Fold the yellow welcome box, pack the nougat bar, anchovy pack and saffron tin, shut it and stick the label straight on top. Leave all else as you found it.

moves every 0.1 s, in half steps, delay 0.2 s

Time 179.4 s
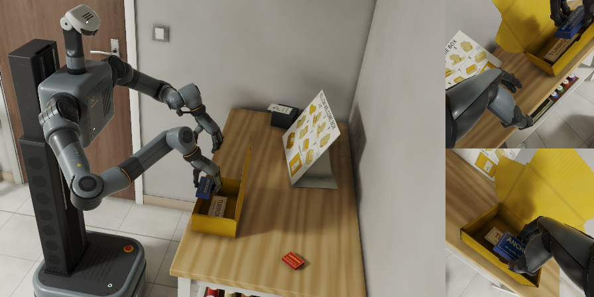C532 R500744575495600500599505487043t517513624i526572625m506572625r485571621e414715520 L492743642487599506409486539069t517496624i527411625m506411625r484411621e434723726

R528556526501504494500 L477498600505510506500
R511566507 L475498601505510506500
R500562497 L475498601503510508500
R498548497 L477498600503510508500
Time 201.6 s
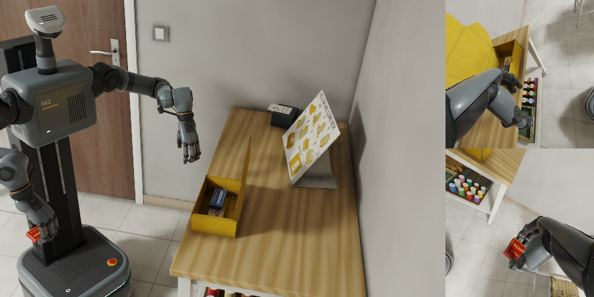C532 R364741505479597511585524454040t518515624i526573625m506571625r485570621e265675527 L467742617490597522460476588069t517496624i527411625m506411625r484411621e435715709

R509502498 L506504501 B494500498
B497500509
B495500521
B492500534
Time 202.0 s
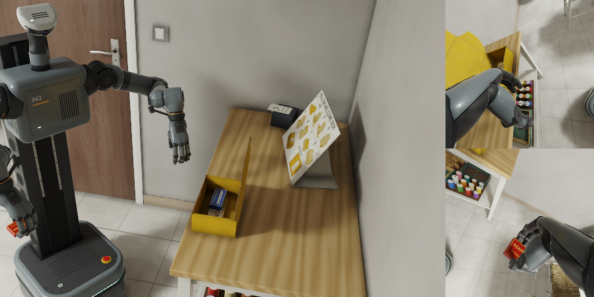C532 R359741508479597512584524452040t517515624i526573625m506571624r485569620e260675531 L464742617490597522462476589069t517496624i527411625m506411625r484411621e433715711

B489500545
R501498502 B486500556
L501500504 B483499565
B482499573
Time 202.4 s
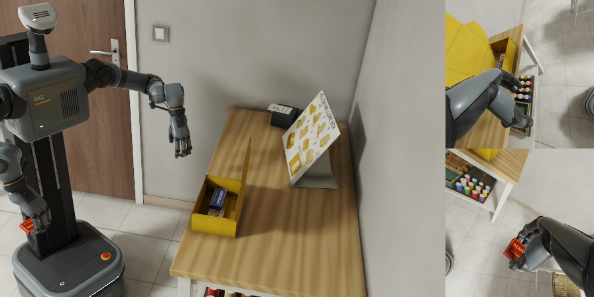C532 R370741514478597509589524461040t517515624i526573625m506571624r485569620e271675526 L463742634488597521452475584069t517496624i527411625m506411625r484411621e420715725

B481499577
R500498503 B480499579
B480499579
B481499578
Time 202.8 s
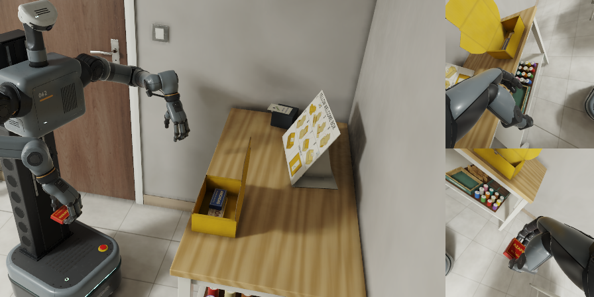C532 R392741532476597504596524483040t517515624i526573625m506571624r485569620e291675520 L453742671483597518434476571069t517496624i527411625m506411625r484411621e392715747

B482499573
B483499566
B485499557
B488499547
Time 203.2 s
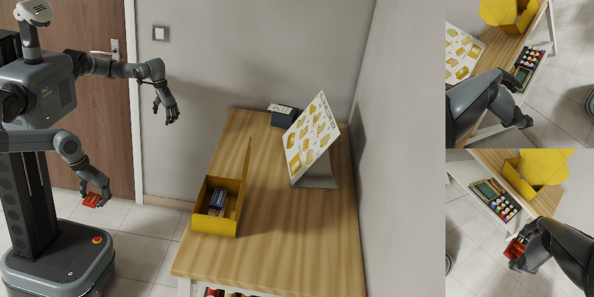C532 R406741550476597499597524502040t517515624i526573625m506571624r485569620e311676518 L439742698480597514421476557069t517496624i527411625m506411625r484411621e361716763

R500502497 L500500497 B491499535
R500502497 L503500498 B494500522
L503500498 B498500509
R499500496 L502500496 B506500500
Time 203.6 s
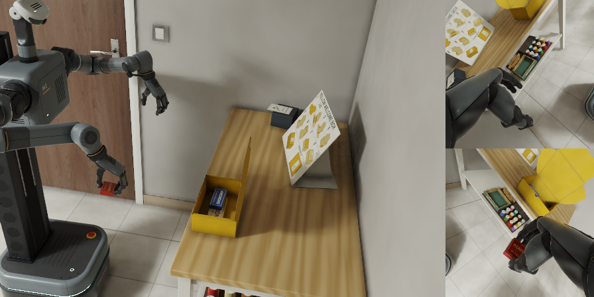C532 R413741563476597496596524515040t517515624i526573625m506571624r485569620e322675519 L426742715478597511414476546069t517496624i527411625m506411625r484411621e344716768

B517500495
R504502499 B531499492
B543499490
R507504499501500502500 B552499490
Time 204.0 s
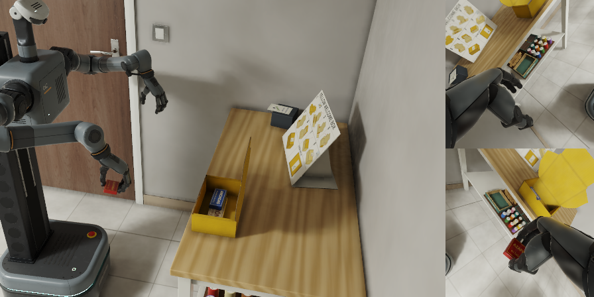C532 R419741562477597496596524515040t517515624i526573625m506571624r485569620e328675519 L433742714479597511414476546069t517496624i527411625m506411625r484411621e352715767

B558499490
B561499489
R500500500 B562499490
B559499491
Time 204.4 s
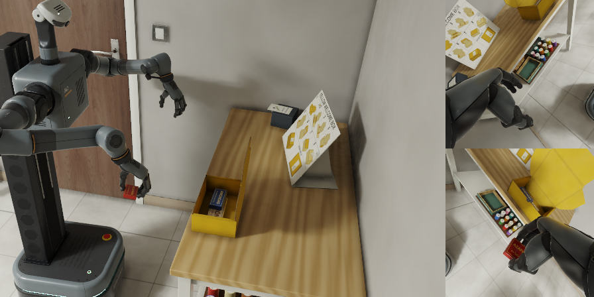C532 R441741556476597497596524512040t517515624i526573625m506571624r485569620e347675516 L460742707479597512416476548069t517496624i527411625m506411625r484411621e380715762

B552499491
B543499493
B532500496
B518500499
